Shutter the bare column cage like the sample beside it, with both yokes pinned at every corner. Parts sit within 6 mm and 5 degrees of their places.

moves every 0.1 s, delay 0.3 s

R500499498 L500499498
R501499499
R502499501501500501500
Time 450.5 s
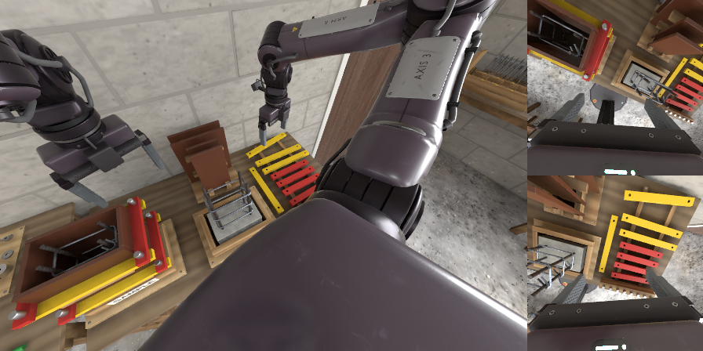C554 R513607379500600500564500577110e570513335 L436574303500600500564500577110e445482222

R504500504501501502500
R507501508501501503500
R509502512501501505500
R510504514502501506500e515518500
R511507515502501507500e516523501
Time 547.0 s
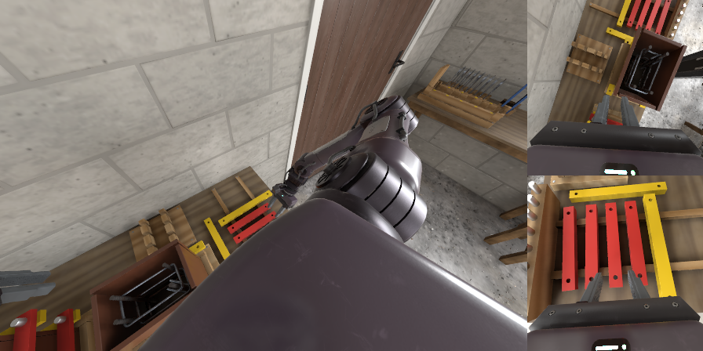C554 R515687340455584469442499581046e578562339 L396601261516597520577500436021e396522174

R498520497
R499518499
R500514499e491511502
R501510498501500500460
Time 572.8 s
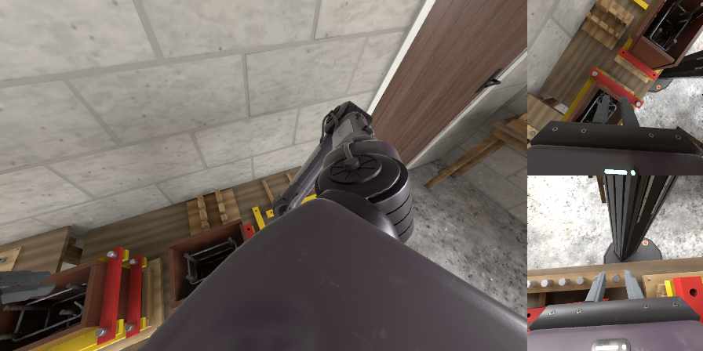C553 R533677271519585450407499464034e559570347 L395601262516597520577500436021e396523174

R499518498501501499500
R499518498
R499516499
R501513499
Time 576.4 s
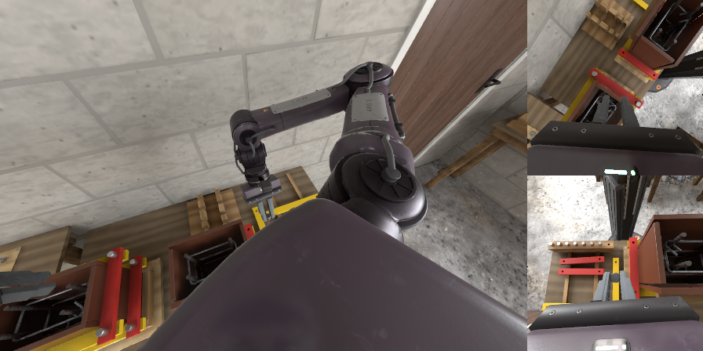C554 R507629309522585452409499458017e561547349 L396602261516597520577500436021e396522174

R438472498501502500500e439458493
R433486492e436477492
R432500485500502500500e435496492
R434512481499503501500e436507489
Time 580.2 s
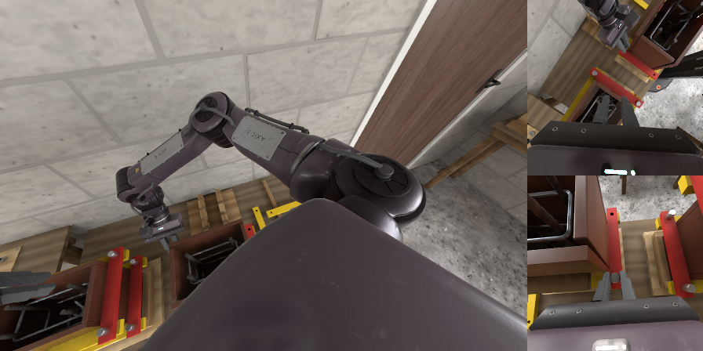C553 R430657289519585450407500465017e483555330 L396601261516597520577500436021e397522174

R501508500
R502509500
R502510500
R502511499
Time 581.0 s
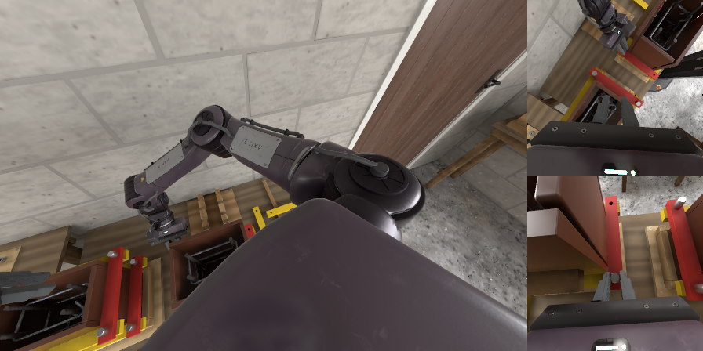C553 R430666289519585450407500465017e481561327 L396601261516597520577500436021e397522174

R502499500
hold
hold
R502499500500500500510
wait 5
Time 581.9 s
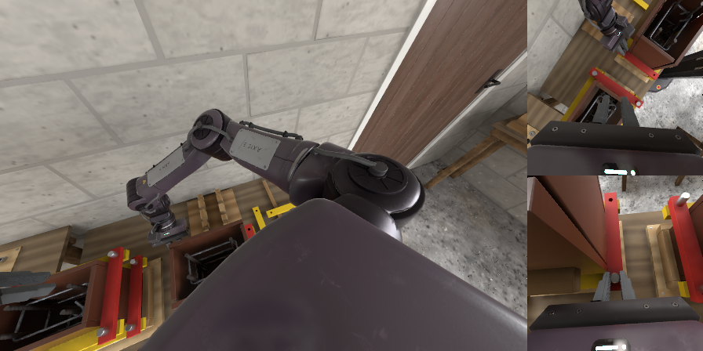C553 R430667289519585450407500465017e481562326 L396601261516597520577500436021e397522174

R500497505
R497492513
R497488521502501501500
R501486528504502502500
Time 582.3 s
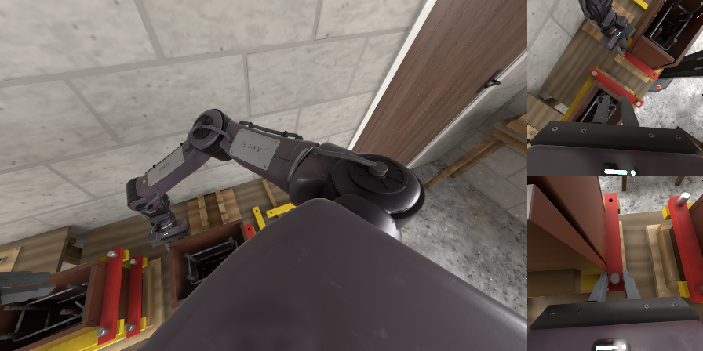C553 R430667289519585450407500465027e481562326 L396601261516597520577500436021e397522174

R513489537508504503507
R528493545514507505500e533478535
R538496549518509505500
R542497550519510505500
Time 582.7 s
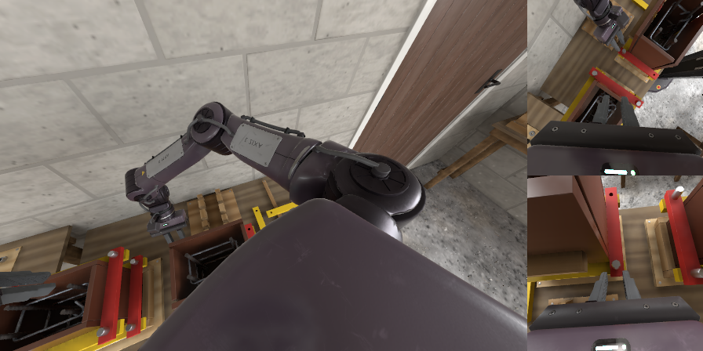C553 R429663297517586453406500466027e482558329 L396601261516597520577500436021e397522174

R540498547519510505500
R537498544518509504500e541495520
R531499537515507502500
R522500526511505501500
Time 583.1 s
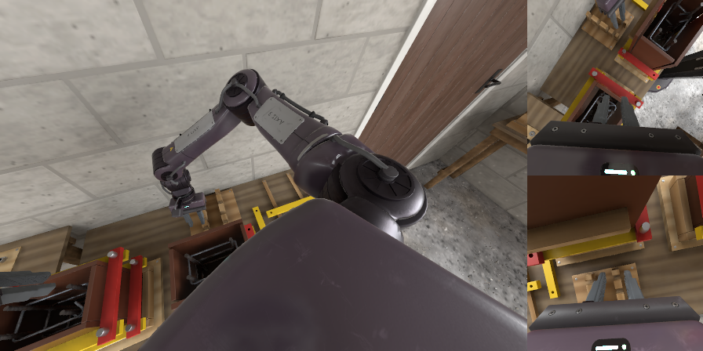C554 R443661318506596474402500478034e500549344 L396601261516597520577500436021e397522174

R514499516507503500500
R509499509504502500500
R505499504503501500500e503504501
hold
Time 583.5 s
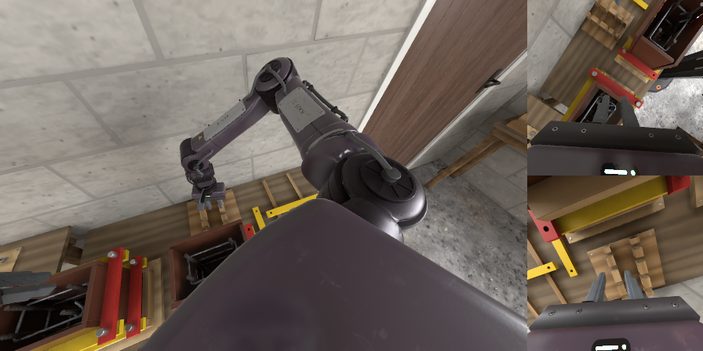C554 R456661334500600496401499490034e515547350 L396602261516597520577500436021e397522174

hold
R500499500
hold
B498499499
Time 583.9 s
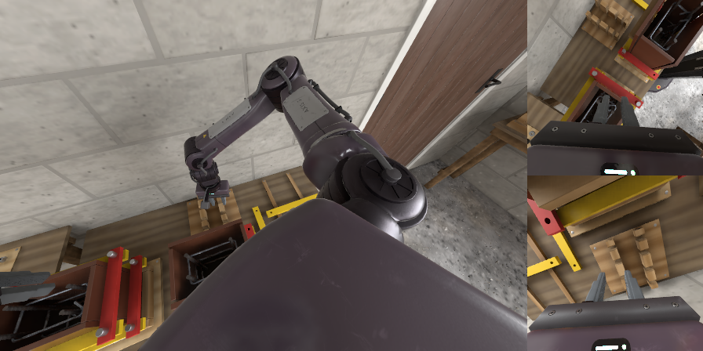C554 R459660337500600501400500491034e518547351 L396601261516597520577500436021e397522174

B491494495
B481488490
B471481485
B462476480
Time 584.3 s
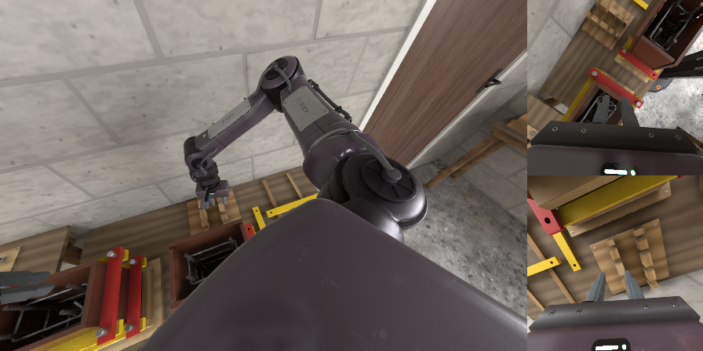C554 R459660337500600501400500491034e518547351 L396601261516597520577500436021e397522174

B455472475
B451469472
B447467471
B446466471
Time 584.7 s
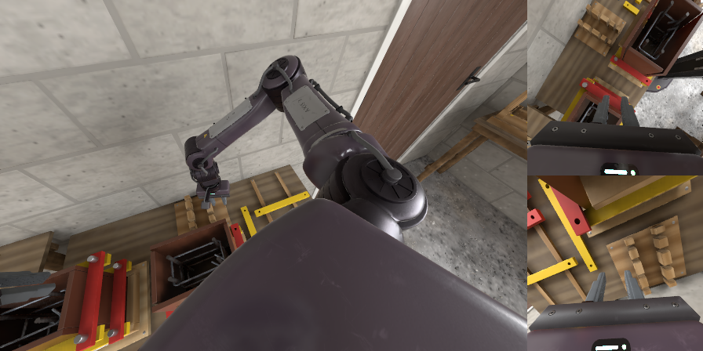C554 R460660337500600501400500491034e520546351 L397601261517597520577500436021e399522173

B446466471
B449468472
B453470474
B459474477
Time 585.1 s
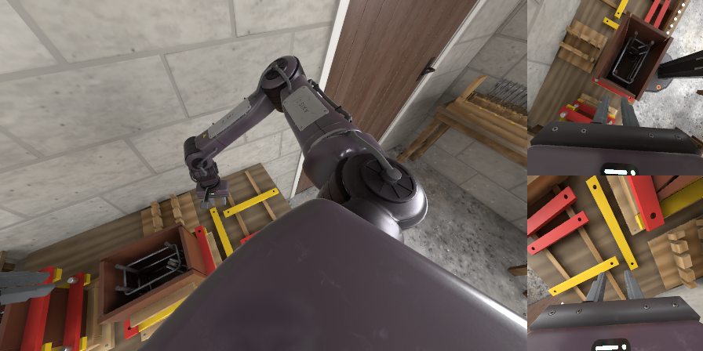C554 R459660337500600501400500491034e518547351 L396601261516597520577500436021e397522173

B466478481
B475484486
B484490492
B494496497
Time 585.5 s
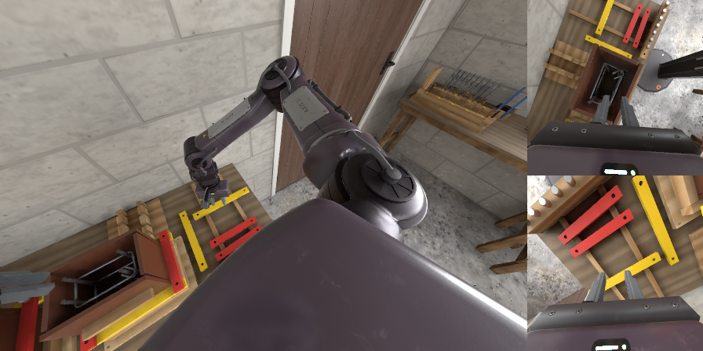C554 R458660337500600501400500491034e516547351 L395601261516597520577500436021e395522174

hold
hold
hold
hold
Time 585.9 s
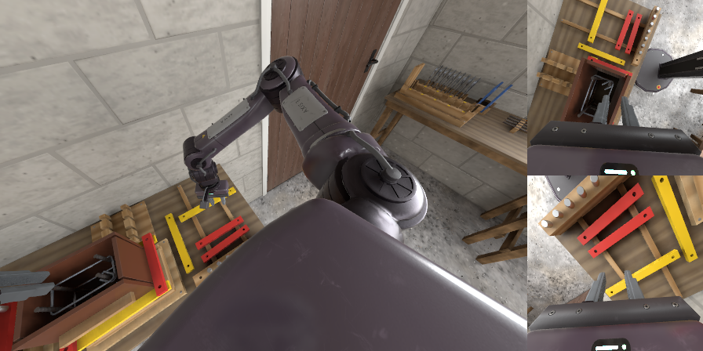C554 R457660337500600501400500491034e515547351 L395601261516597520577500437021e395522174

hold
R508503489497502500500e503509501 L503499499
R511509477494504500500e508517502
R517515465491507500500e511521502
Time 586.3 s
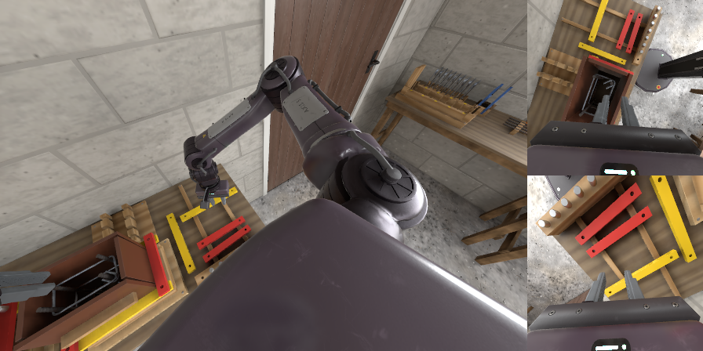C554 R459660337500600501400500491034e518547351 L396601261517597520577500436021e398522174

R522518455488508500500e514519502
R525520450487509500500
R525520450486509500500
R524519453487509501500
